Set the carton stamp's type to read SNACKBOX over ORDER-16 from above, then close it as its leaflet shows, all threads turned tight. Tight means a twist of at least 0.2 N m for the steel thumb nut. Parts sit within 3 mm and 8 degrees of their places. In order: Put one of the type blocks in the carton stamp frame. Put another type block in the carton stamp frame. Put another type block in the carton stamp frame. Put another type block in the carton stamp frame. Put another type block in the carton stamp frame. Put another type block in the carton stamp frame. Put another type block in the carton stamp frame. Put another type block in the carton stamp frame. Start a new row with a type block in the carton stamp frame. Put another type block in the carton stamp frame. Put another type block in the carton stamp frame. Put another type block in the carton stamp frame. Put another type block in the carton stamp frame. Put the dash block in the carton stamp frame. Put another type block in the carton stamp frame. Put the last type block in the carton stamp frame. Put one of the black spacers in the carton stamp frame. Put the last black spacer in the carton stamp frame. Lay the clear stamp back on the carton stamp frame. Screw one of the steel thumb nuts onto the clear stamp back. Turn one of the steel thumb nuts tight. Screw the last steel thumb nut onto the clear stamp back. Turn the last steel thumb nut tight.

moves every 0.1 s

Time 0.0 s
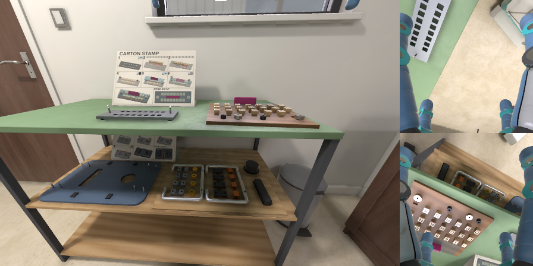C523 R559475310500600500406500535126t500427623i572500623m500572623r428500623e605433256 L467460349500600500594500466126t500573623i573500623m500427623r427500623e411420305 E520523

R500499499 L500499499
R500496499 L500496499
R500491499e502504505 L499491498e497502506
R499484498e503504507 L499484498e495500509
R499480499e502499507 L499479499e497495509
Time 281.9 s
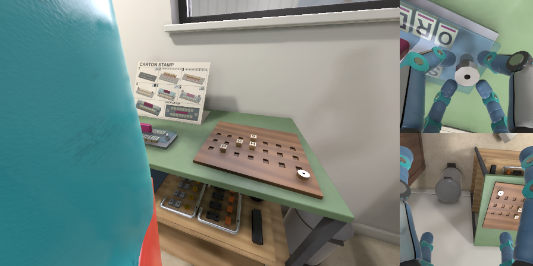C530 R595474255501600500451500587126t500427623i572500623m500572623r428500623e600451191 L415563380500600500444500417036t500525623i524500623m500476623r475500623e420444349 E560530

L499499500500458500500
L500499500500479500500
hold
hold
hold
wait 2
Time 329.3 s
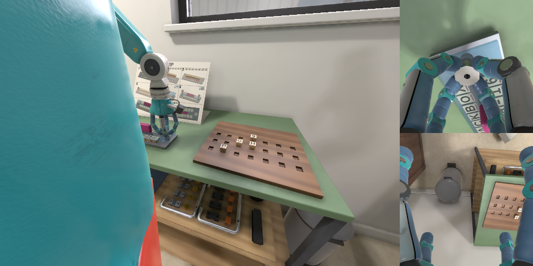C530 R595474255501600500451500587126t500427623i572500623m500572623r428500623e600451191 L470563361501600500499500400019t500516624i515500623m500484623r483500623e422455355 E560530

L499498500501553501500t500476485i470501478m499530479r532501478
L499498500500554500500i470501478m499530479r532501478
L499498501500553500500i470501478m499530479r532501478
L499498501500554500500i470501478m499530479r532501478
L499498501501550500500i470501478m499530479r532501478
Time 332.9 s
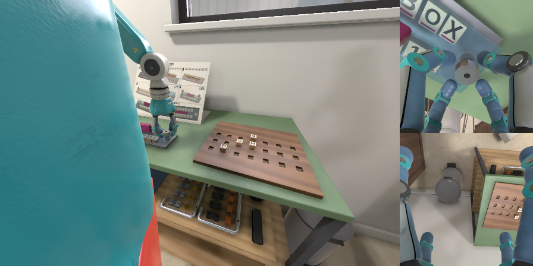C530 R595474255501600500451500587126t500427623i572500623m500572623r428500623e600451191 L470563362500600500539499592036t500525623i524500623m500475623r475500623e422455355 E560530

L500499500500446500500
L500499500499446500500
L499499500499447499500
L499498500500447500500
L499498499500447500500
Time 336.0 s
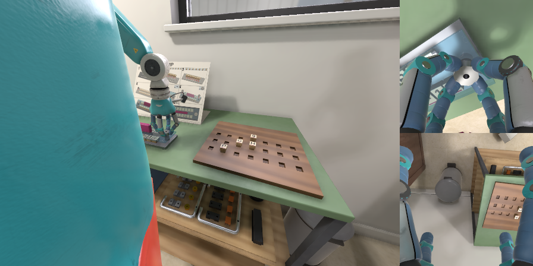C530 R595474255501600500451500587126t500427623i572500623m500572623r428500623e600451191 L470563362500600500598500480019t500516622i516500622m500484622r484500623e422456355 E560530

L499498500501554500500
L499498500501554500500
L499498500500553500500
L499498500500553500500
L500498500500554500500
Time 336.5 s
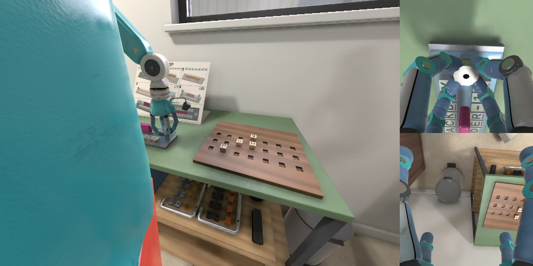C530 R595474255501600500451500587126t500427623i572500623m500572623r428500623e600451191 L470563361500600500538500408019t500516622i516500622m500484622r484500623e422456355 E560530

L500497500501554500500
L500497500501554500500
L500498500500553500500
L500498500500553500500
L499497500500554500500
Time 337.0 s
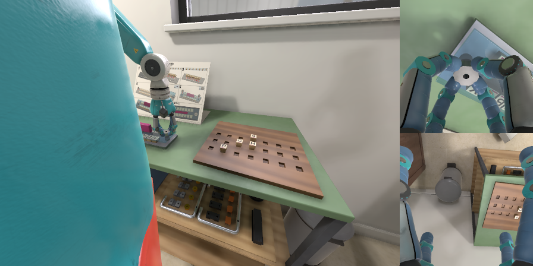C530 R595474255501600500451500587126t500427623i572500623m500572623r428500623e600451191 L470563362500600500452500412019t500516622i516500622m500484622r484500623e422456355 E560530

L500497500500554500500
L500498499500550500500
L500498499501533500500
hold
L499497499500502500500
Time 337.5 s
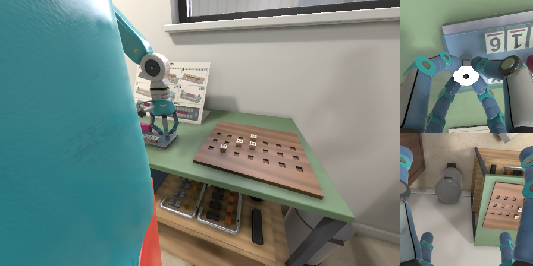C530 R595474255501600500451500587126t500427623i572500623m500572623r428500623e600451191 L470563362500600501404500471019t500516622i516500622m500484622r484500623e422456355 E560530

hold
hold
hold
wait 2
L499496499
hold
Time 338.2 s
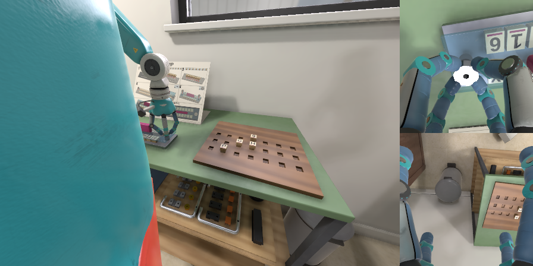C530 R595474255501600500451500587126t500427623i572500623m500572623r428500623e600451191 L470563361500600500404500471019t500516622i516500622m500484622r484500623e422456355 E560530

hold
hold
L500498500500499500500t500484491i478501487m500523486r524501485
L500499500500498500500t500494497i492500496m500508496r509500496
L500499500500496500500t500501500i501500500m500499500r499500500
L500498500500491500500t500502500i502500500m500498500r498500500
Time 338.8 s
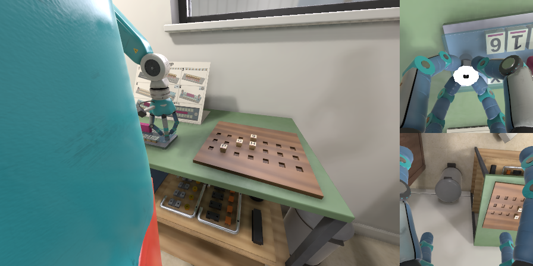C530 R595474255501600500451500587126t500427623i572500623m500572623r428500623e600451191 L470563362500600500405500468021t500517623i518500622m500482623r483500623e422456355 E560530

L500498500500474499500t500503500i503500500m500497500r497500500
L499499499500457499500t500504500i503500500m500496500r496500500
L499499499500449500500t500505500i505500500m500495500r494500500
L499499499499447500500
L500499500500446500500m500497500
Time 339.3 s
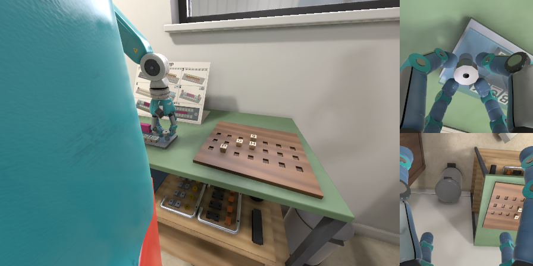C530 R595474255501600500451500587126t500427623i572500623m500572623r428500623e600451191 L470563362500600500451500413032t500523623i523500623m500477623r477500623e422456355 E560530

L499499500500446500500
L500498499500447499500
L499498499500447500500
L499499500500446500500
L500499500500446499500
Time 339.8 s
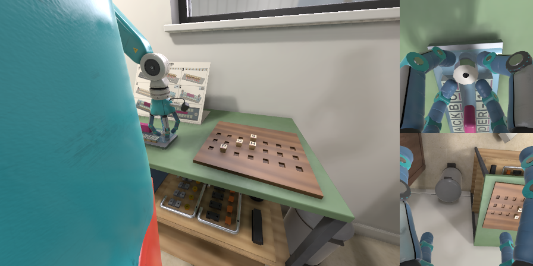C530 R595474255501600500451500587126t500427623i572500623m500572623r428500623e600451191 L470563362500600501546501411035t500524623i524500623m500476623r476500623e422456355 E560530

L500499500500447499500
L499499499499447500500
L499499500499446500500
L500499500500447500500
L500499499500447500500
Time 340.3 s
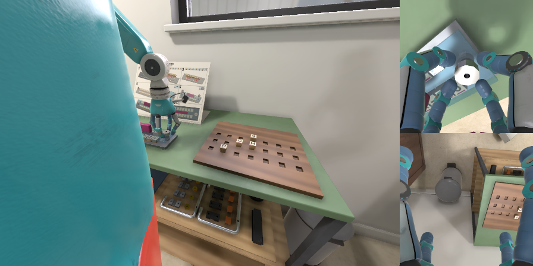C530 R595474255501600500451500587126t500427623i572500623m500572623r428500623e600451191 L470563362500600500599500490035t500524623i524500623m500476623r476500623e422456355 E560530

L499499499500447500500
L499499500500446500500
L499498500500446500500
L499499499500447500500
L500499499500447500500
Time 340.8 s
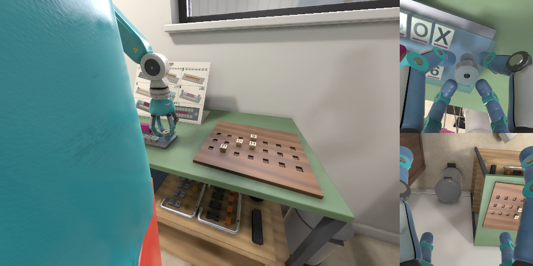C530 R595474255501600500451500587126t500427623i572500623m500572623r428500623e600451191 L470563362500600500564500577035t500524623i524500623m500476623r476500623e422456355 E560530

L500499500500446499500
L499498500500446499500
L499499500500446500500
L500499500499447500500
L500499500500447500500
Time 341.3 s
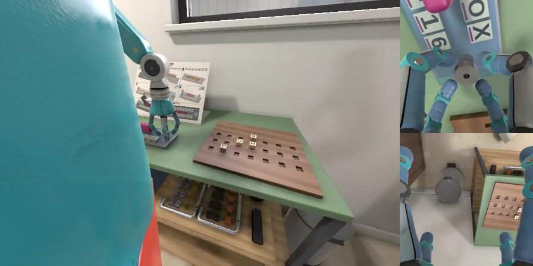C530 R595474255501600500451500587126t500427623i572500623m500572623r428500623e600451191 L470563362500600500481500598035t500524623i524500623m500476623r476500623e422456355 E560530

L499498499500447500500
L499499499500447500500
L500499500500450500500
L500499500500469499500
L500498500500488499500
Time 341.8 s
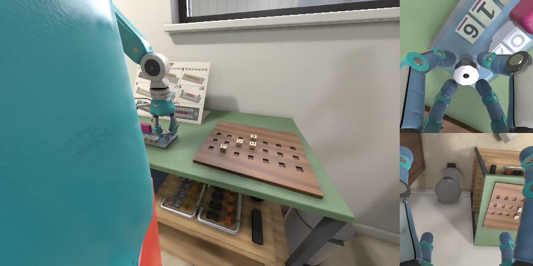C530 R595474255501600500451500587126t500427623i572500623m500572623r428500623e600451191 L470563362500600501409500541035t500524623i524500623m500476623r476500623e422456355 E560530

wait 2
L499499500
hold
Lt500496500i496500500m500504500r506500499
L500499499500501500500r506500499
L500499499500503500500t500496500m500504500r505500500
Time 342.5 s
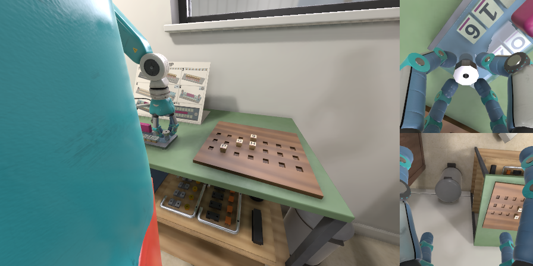C530 R595474255501600500451500587126t500427623i572500623m500572623r428500623e600451191 L470563362500600501408500540030t500521623i522500623m500478623r479500623e422455355 E560530

L500499500500506500500t500496500i496500500m500505500r504500500
L499499500500517500500t500496500i496500500m500505500r504500500
L499499500500535500500t500496500i496500500m500505500r505500500
L499499499500548500500t500501500i498500500m500501500r499500500
L499499499500553500500t500493496i489500495m500512494r512500494
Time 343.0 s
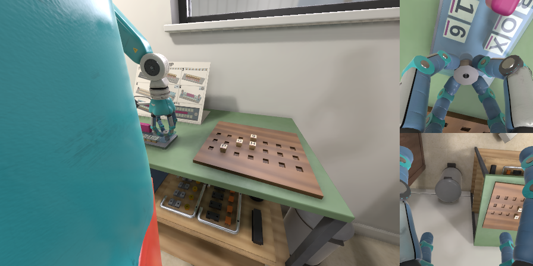C530 R595474255501600500451500587126t500427623i572500623m500572623r428500623e600451191 L470563362501600500436500577023t500518623i519500623m500481624r482500624e422455355 E560530

L499499499501554501500t500484491i478500487m500523486r523500486
L499499500501553500500t500478487i471500480m500530479r531500478
L500498500500554500500i473500481m500529480r530500479
L499498500500554500500i473500482r529500480
L499498500501553500500
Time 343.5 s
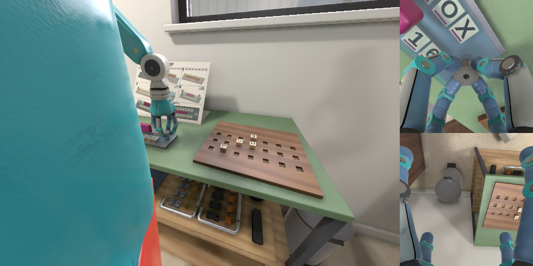C530 R595474255501600500451500587126t500427623i572500623m500572623r428500623e600451191 L470563362500600500529500596019t500516622i516500622m500484622r484500622e422456355 E560530

L499497499501554500500t500481488
L499497499500554500500
L499498500500553500500
L500498500501553500500
L500497500501554500500
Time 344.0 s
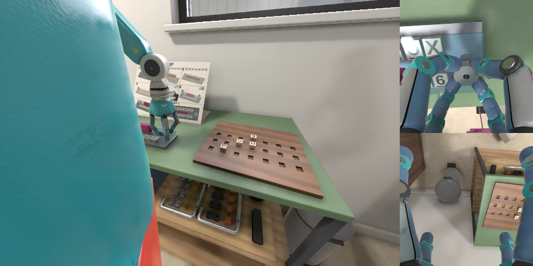C530 R595474255501600500451500587126t500427623i572500623m500572623r428500623e600451191 L470564361500600500596500529019t500516622i516500622m500484622r484500622e421456355 E560530

L500497500500554500500
L499497500500554500500
L499497500501554500500
L499497500501553500500
L499498500500553500500
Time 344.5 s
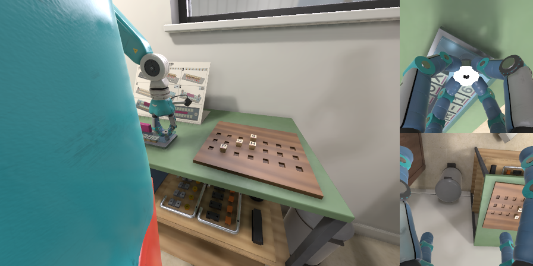C530 R595474255501600500451500587126t500427623i572500623m500572623r428500623e600451191 L470563362500600500577500436019t500516622i516500622m500484622r484500622e422456355 E560530

L499498499500554500500
L499497499501553500500
L499497499501554500500
L500497500500554500500t500486493i480500489m499521488r522500488
L500498500500554500500t500487493i481500490m499520489r521500488
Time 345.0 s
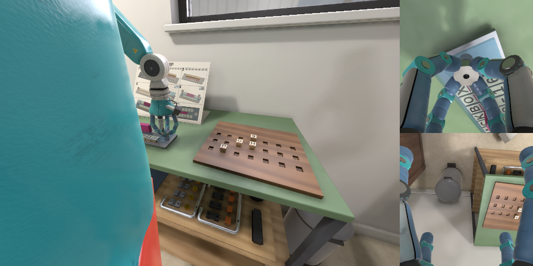C530 R595474255501600500451500587126t500427623i572500623m500572623r428500623e600451191 L470563361500600500489500401019t500516622i516500622m500483622r484500622e422456355 E560530

L500498500500554500500t500486492i480500488m499522487r523500487
L500497500501554500500t500483490i477500486m499525485r525500484
L500499500500493500500t500481489i474500483m499528482r528500482
Lm499527482
Lm499527483
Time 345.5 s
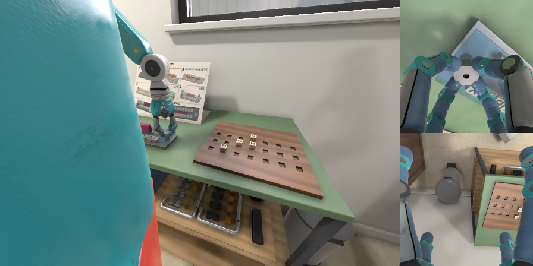C530 R595474255501600500451500587126t500427623i572500623m500572623r428500623e600451191 L470564362500600500457500410019t500516622i516500622m500484622r484500622e421456355 E560530

Lm499526483
hold
L499498499500502500500t500480488i473500483m499528482r528500481
L499498499500520500500m499528482
L500498499500538500500i473500482m499528481
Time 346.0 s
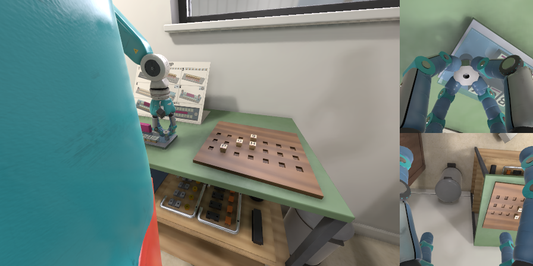C530 R595474255501600500451500587126t500427623i572500623m500572623r428500623e600451191 L469564362500600500440500420019t500516622i517500622m500484622r484500622e421456355 E560530

L500498499500531500500m499528481
L500498499500514500500
Lm499528481
Lm499528481
Lm499528481
Lm499528481
L500499500m499528481
Li473501482m499528481
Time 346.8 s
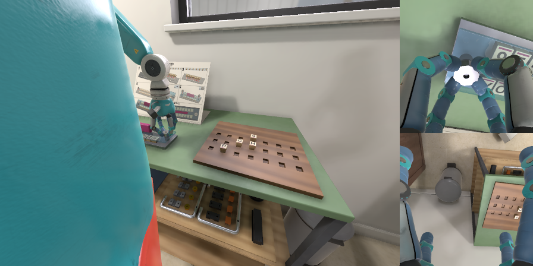C530 R595474255501600500451500587126t500427623i572500623m500572623r428500623e600451191 L470564362500600500426500432019t500517622i517500622m500484622r484500622e421456355 E560530

Li473501482m499528481
Li473501482m499528481r529501481
Li473501482m499528481r529501481
Li473501482m498528481r529501481
Lt500488494i484500492m499517491r517500491
L500498500t500499499i498500499m500502499r502500499
Lt500501500i501500500m500499500r499500500
L500498499t500502500i502500500m500498500r498500500
L500494499t500503500i503500500m500497500r497500500
L500488500t500507500i507500500m500492500r493500500
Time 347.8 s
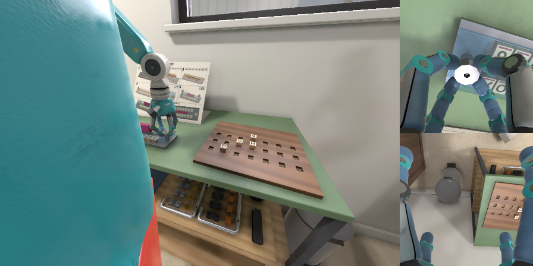C530 R595474255501600500451500587126t500427623i572500623m500572623r428500623e600451191 L470563361500600500425500433025t500520623i519500622m500481623r480500623e422455355 E560530

L502480500t500516500i516500500m500483500r483500499
L508472502501500499500t500520500i521500500m500479500r479500500
L513472504
L516481505t500508500i510500500m500490500
L513491504
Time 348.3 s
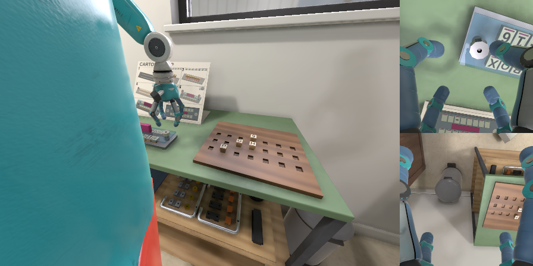C530 R595474255501600500451500587126t500427623i572500623m500572623r428500623e600451191 L475551363501600501425501433067t500541623i540500623m500460623r460500623e424447353 E560530

L507496502
Lt500501500
hold
hold
hold
hold
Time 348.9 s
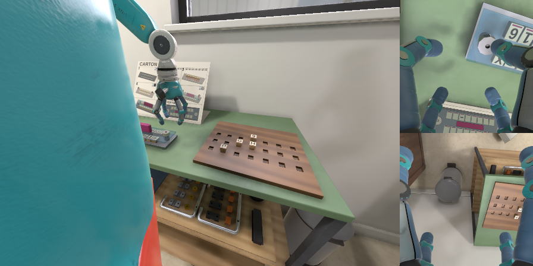C530 R595474255501600500451500587126t500427623i572500623m500572623r428500623e600451191 L477551364501600501425501433069t500542623i541500623m500459623r459500623e424448353 E560530

L499501500
hold
hold
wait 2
L500499499500501500500
L503501496499502500500
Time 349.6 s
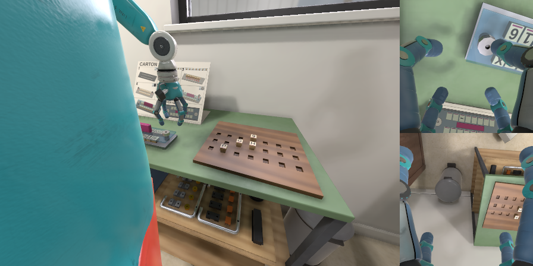C530 R595474255501600500451500587126t500427623i572500623m500572623r428500623e600451191 L477551364500600500425501434069t500542623i541500623m500459623r459500623e424449354 E560530

L507503493498504500500
L510504491498506500500
L513504490498507500500e494530507
L514503490498507500500e491539506
L513502493499506499500e488545503
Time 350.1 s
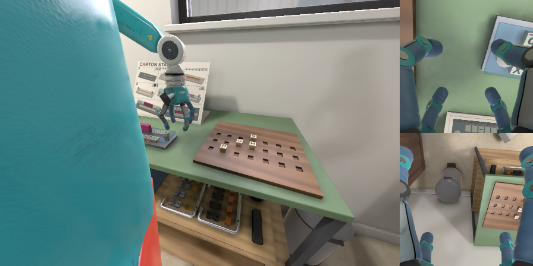C530 R595474255501600500451500587126t500427623i572500623m500572623r428500623e600451191 L483554359500600496418498443069t500542623i541500623m500459623r459500623e421462357 E560530

L510499496e485547499
L505497499501501499500e485548495
L500495503501499500500e486547492
L494495507502496500500e485544488
L488495509502494500500e485541484
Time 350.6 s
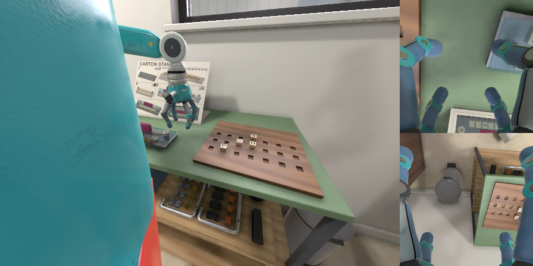C530 R595474255501600500451500587126t500427623i572500623m500572623r428500623e600451191 L484552360501600498419500441069t500542623i541500623m500459623r459500623e413487353 E560530

L484495509501493501500e486536483
L482496507501492502500e489529484
L484497506501493502500e491521487
L489497504501496501500e494514491
L494498502500498501500e496508495
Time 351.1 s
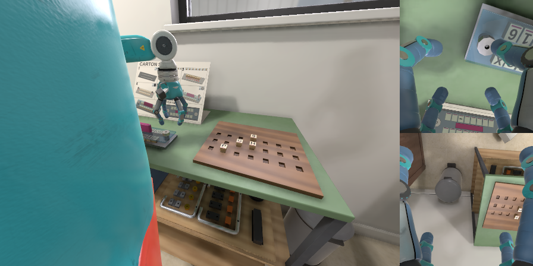C530 R595474255501600500451500587126t500427623i572500623m500572623r428500623e600451191 L477551364500600500426500433069t500542623i541500623m500459623r459500623e407501346 E560530

hold
hold
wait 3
L500498499
hold
hold
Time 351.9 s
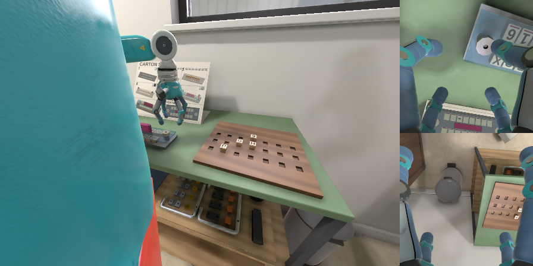C530 R595474255501600500451500587126t500427623i572500623m500572623r428500623e600451191 L476551364499600499426499433069t500542623i541500623m500459623r459500623e407501346 E560530

hold
L498493496
L496485491
L494475484e491480500
L492468479e487474499
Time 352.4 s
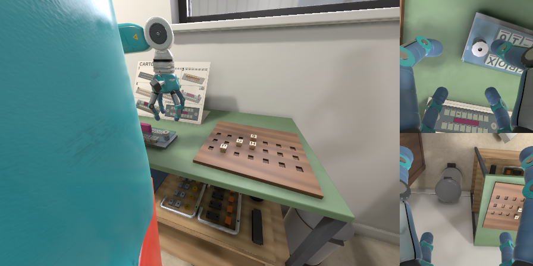C530 R595474255501600500451500587126t500427623i572500623m500572623r428500623e600451191 L475543359499600500426499433069t500542623i541500623m500459623r459500623e405498345 E560530

L491465477e486470498
L491467477e489475497
L493473482500500500500e491480497
L495481488e495483498
L498490494e499489500
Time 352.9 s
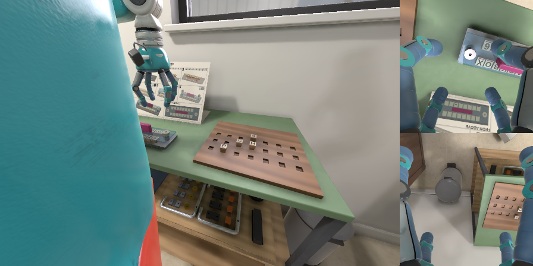C530 R595474255501600500451500587126t500427623i572500623m500572623r428500623e600451191 L471530350499600500426499433069t500542623i541500623m500459623r459500623e400485344 E560530

Le499497500
hold
L499499500
hold
hold
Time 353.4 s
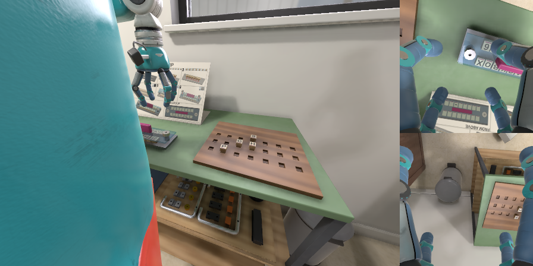C530 R595474255501600500451500587126t500427623i572500623m500572623r428500623e600451191 L471530350499600500426499433069t500542623i541500623m500459623r459500623e400485344 E560530

hold
hold
hold
hold
hold
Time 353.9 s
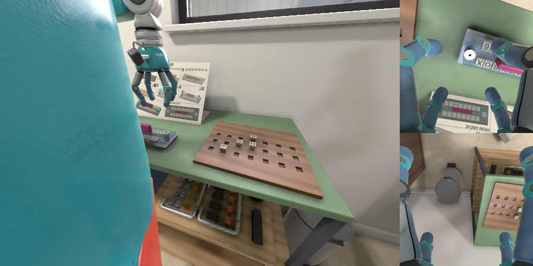C530 R595474255501600500451500587126t500427623i572500623m500572623r428500623e600451191 L471530350499600500426499433069t500542623i541500623m500459623r459500623e400485344 E560530

done
